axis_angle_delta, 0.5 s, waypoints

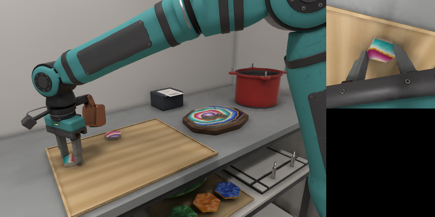R 637 415 29, 0 0 -100, 94 35 0, 49. Camera 23 556 359, 74 -58 -33, -63 -78 -4

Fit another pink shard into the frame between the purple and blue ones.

position: 0.0 0.0 1.0; gripper: 3.9
